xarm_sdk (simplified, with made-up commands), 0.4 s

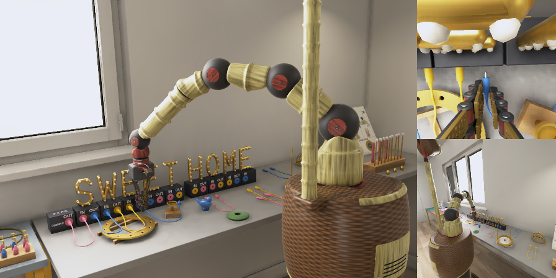R 645 438 47, 5 -1 -100, 0 -100 1, 10. Base. Camera -816 1037 671, 82 -52 -22, -54 -84 -3
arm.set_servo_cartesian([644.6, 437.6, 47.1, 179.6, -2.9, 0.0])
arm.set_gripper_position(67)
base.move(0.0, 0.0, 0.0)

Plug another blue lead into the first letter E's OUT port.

arm.set_servo_cartesian([647.7, 436.8, 45.3, 179.7, -3.1, 0.0])
arm.set_gripper_position(0)
base.move(0.1, 0.0, 0.0)
